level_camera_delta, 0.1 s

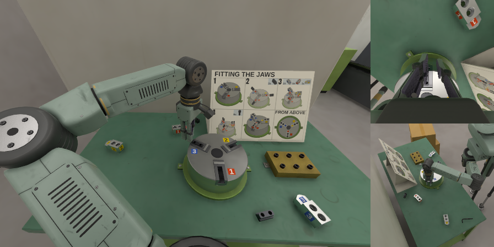R 15 378 401, 0 100 0, 53 0 85, 19. Base. Camera 484, 0 63 78, 100 0 0

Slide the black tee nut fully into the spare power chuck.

R493500507500496500499 B500500500
